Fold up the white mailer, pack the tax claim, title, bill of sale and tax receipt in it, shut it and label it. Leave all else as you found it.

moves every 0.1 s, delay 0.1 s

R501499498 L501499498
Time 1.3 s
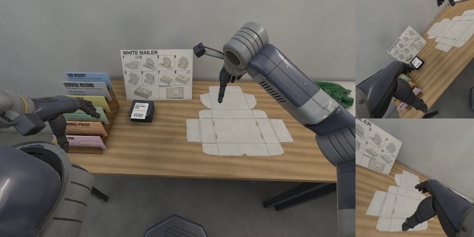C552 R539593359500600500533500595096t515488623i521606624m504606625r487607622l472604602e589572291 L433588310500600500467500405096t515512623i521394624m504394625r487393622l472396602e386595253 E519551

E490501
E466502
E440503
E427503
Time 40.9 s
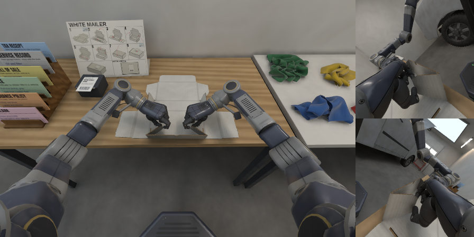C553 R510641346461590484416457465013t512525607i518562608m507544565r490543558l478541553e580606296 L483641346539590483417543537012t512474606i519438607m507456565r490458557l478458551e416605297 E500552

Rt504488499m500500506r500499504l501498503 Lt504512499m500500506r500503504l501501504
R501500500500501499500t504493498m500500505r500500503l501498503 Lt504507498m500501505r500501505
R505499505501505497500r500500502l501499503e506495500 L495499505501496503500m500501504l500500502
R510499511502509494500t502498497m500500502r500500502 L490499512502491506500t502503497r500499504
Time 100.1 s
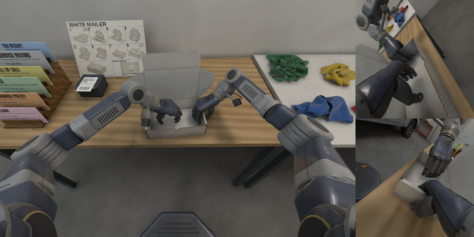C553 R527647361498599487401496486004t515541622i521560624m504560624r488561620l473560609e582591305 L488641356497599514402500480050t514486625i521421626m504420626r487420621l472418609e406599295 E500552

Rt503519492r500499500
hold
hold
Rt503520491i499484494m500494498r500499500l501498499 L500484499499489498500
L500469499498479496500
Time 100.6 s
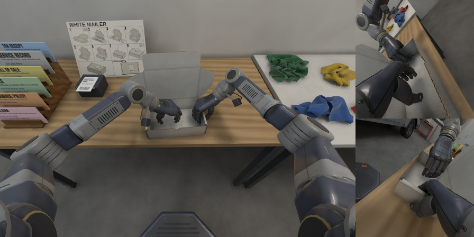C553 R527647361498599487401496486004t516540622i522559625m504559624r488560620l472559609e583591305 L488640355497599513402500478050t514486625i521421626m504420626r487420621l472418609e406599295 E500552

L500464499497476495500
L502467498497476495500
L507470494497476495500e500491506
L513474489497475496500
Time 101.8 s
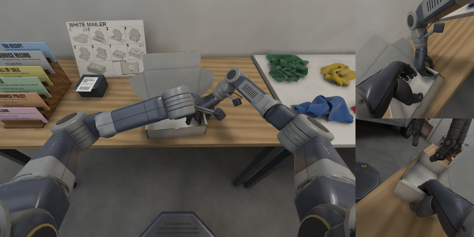C553 R527647361498599487401496486004t516540622i522559625m504559624r488559621l472559609e582591305 L513617344499599511473510404050t514486625i521421626m504420626r487420621l472418609e431592310 E500552

L527515490503484501500
L515524494502492500500
L505521497
Rt502520491i498484494r500497499 L500512498
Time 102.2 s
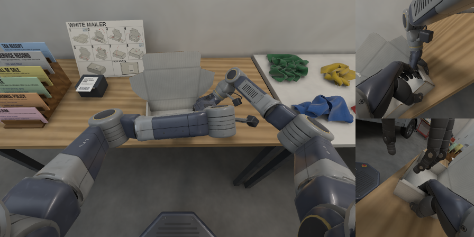C553 R527646361498599487401496486004t516540622i522559625m504559624r488559621l473558609e582591305 L525623340493599514497514401050t514486625i521421626m504420626r487420621l472418609e450592311 E500552

L499510499
L499511499
R499500499 L499511499e498502499
R499501499 L499510499
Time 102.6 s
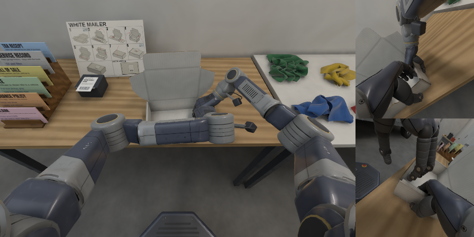C553 R527646361498599487401496486004t516540622i521558625m504559624r487558621l473558609e582591305 L525628340494599514497514401050t514486625i521421626m504420626r487420621l472418609e450595310 E500552

R499502499 L499510499
R499503499t502516494i499488496m501496499l500499500 L499514499
R499503499t501505498i500496498m500499499r500499500 L499518499
R499504499t500499500i500501500m500501500r500501500l500501500 L499521499i501499501
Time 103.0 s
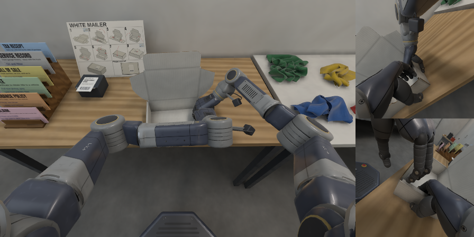C553 R527647362498599487401496486004t515539623i521558625m504559624r487558621l472558609e582591306 L526631341495598517497517402050t514486625i520421625m504420626r487420621l472418609e450596311 E500552

Rt500498500i500502500m500502500r500502500l500503500 L498521499i502498501
Rt500498500i500504500m500504500r500504500l500504500 L498521499
Rt501497500i500505500m500505500r500505500l500505500 Li502499502
Rt501490500i500507500m500510501r500508500l500510500
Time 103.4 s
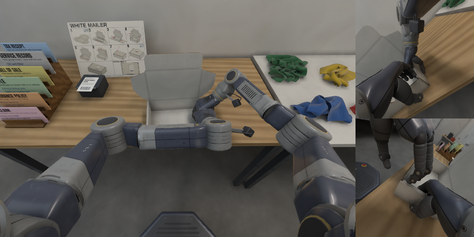C553 R527648362498599487401496486009t515536623i521561625m504560623r487561621l472561609e582591307 L526631342496598520498520402050t514486625i520420624m504420626r487420621l472418609e450597311 E500552

Rt500489501i500506500m500512502 Li502499503
Rt500492501i500506500m500512502r500507501l500506500
R497499501500499500500i500502501m500510503r500505501 Li503499502
R495497501m500509503r500502501 L497520500
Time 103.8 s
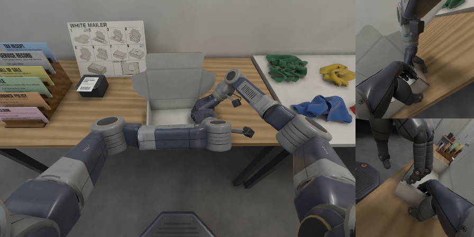C553 R527647362498599487401496486027t515526624i521568625m504568623r487568621l472570609e582591307 L526631342496598521497520402050t514486625i521420625m504420626r487420621l472418609e450597311 E500552

R496498501i500499500r500499500 L497517501
L497512501
Rm500501501 L497508500
R500500501m500500501 L497505500i500499501
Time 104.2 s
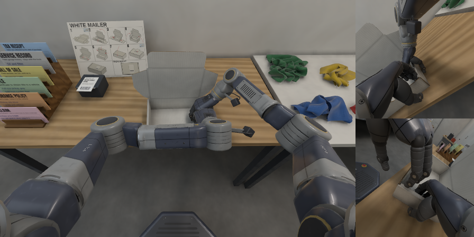C553 R525646362498599488401496485032t515525624i521568625m504575626r487570622l472571609e582591307 L526631342496598519497519402050t514486625i522421626m504420626r487420621l472418609e450597311 E500552

Rm500499500 L498505499i500498501
Rm500498500 Li500497501
Rm500495499
Rm500495499
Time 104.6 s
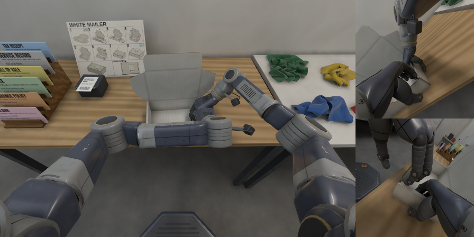C553 R525646362498599487401496485031t515525624i521568625m504574626r487569622l472571609e582591306 L526630341495598517497517401050t514486625i521422626m504420626r487420621l472418609e450596310 E500552

Rm500496499 L499503499i500497500m500501500
L498484500e502489505
R500496499 L493464502498501501500r500501500l500501500e497481509
R500476498502501500500 L477462504498510499500i500501499e471486507
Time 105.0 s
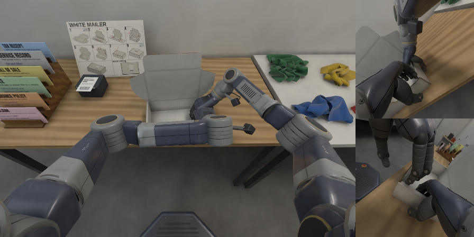C553 R525647361498599487401496486029t515525624i521568625m504569625r487569622l472571609e581591305 L525628340494599515497515401051t514486625i521419626m504421626r487420621l472418609e450595311 E500552

R501454496505503500500t500498500i500503500m500502500r500502500l500502500 L459474507499519498500t501499500i500503499m500501500e440497498
R505442493508506501500 L446484510499523497500t501495499i500501499m500502499e423505486
R514443490509509502500t500498500m500502500r500502500l500503500 L442491510499524497500t500499500i500501500m500501500r500501500l500501500e420509473
R536461485506513502500 L443495509499525498500i500501500e424508463
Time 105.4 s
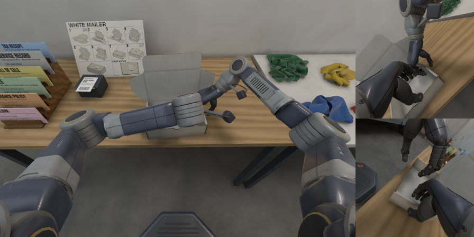C553 R527630360497600495401497490032t515523624i521570625m504570625r487571622l472572609e590586302 L510616344500599514475513404048t515484624i521421625m504422625r487421621l472419609e428592309 E500552

R556480481503516503500t500498500i500502500m500502500r500502500l500502500 L443495507499524498500t500501500i500501500e433505457
R565490480501517504500e538508452 L440495502500517498500i500501500e443506452
R565492480500517503500t500498500i500502500m500502500r500502500l500502500e531507452 L437496495500509498500t500499500r500501500l500501500e453507448
R564491480500517503500e524506453 L434497488500504499500t500495500i500503500m500502500e461507444
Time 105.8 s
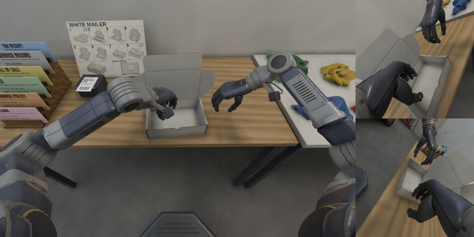C553 R548618354493600503401492513036t515522624i521573625m504572625r487573622l472575609e608587284 L485613347507599512445514418047t515484624i521422625m504422626r487421621l472419609e398595291 E500552

R564491480500516503500t500498500i500501500m500501500r500501500e519505455 L433497483501501500500t500500501i499500500m500501500r500501500l500501500e468507440
R565491480500516503500m500501500l500501500e515503458 L433497480501500500500t500496500i500503500m500502500e475507438
R565491480501517503500t500498500i500502500m500502500r500502500l500502500e511502461 L434498479t500501500i500501500m500501500r500501500l500501500e482507439
R564491480501517502500e508500464 L435498480500500500500e490506443
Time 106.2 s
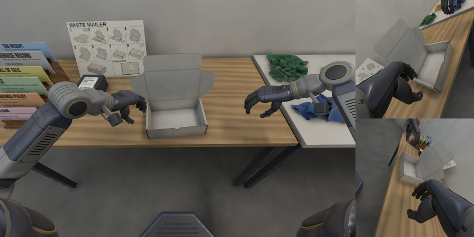C553 R577614346489599506408487537039t515520624i521574625m504574625r487574622l472576609e617590264 L456612340510599514442517420043t515482625i521423625m504423625r487422621l472420609e384599265 E500552

R562491481500516502500e506498470 L439498481500500500500e496504450
R552492485500513502500e504497478 L452499485e499502465
R538495488500510502500e503497485 L469500491e500501480
R521498494 L485501496e500500492
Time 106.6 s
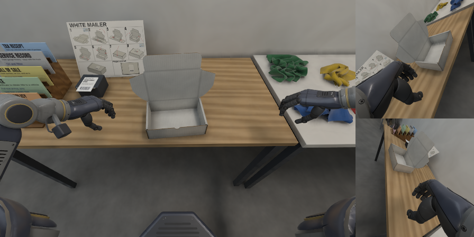C553 R603610338486599510420483558042t515519624i521575625m504576625r487576622l472578609e620589250 L431611333511598515443518420043t515482625i521424625m504424625r487423621l472421609e382601243 E500552

L495500499500500500500e499499498
R499500500500500499500 Le499499500
R499499499
R499498498
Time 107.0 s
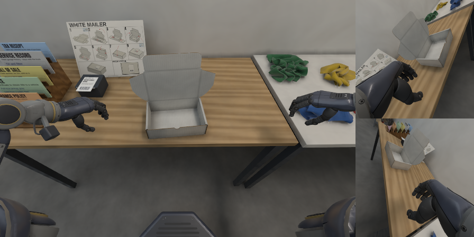C553 R608610337486598510423483561042t515519624i521576625m504576625r487576622l472578609e620589248 L427611332511598514443518420043t515482625i521424625m504424625r487423621l472421609e381601241 E500552

R499494499e500495500 L500495498e500495501
R500487499e500487501 L500487499e500487501
R500480499e500481501 L500479499e500480502
R499475499e500478501 L500475499e499477503
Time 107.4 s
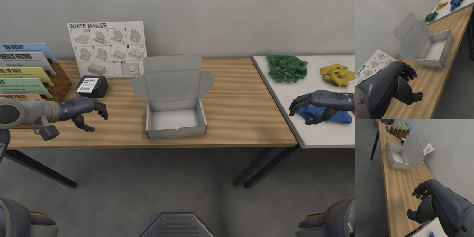C553 R608609337486599510423483561042t515519624i521576625m504576625r487576622l472578609e620588248 L428610332510598514443518420043t515482625i521424625m504424625r487423621l472421609e381600241 E500552

R499474499e501478501 L500475499e499477502
R500478499e500479501 L500479499e500479501
R500485499e499482500 L499485499e502482499
R499493499e499490499 Le502490498
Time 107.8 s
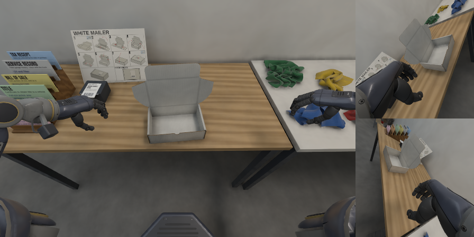C553 R608608337486599510423483561042t515519624i521576625m504576625r487576622l472578609e620587248 L428609332510598514443518420043t515482625i521424625m504424625r487423621l472421609e381599241 E500552

hold
L500500499
hold
R500499499
